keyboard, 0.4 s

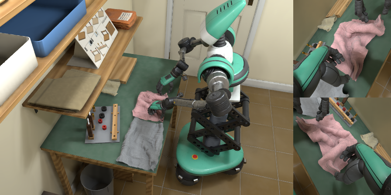R 129 1237 1404, -4 100 -2, -96 -4 -27, 42, tips 15 18 124, 21 75 125, 4 75 125, -12 75 121, -28 78 109. L 76 1239 1203, -3 100 2, 71 4 -70, 42, tips 15 -18 124, 21 -75 125, 4 -75 125, -13 -75 122, -27 -78 109. Base. Camera 1286, 0 67 74, 100 0 0

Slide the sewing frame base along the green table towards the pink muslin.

R> a8 r34 w6 e1 x1 L> a8 r34 w5 q1
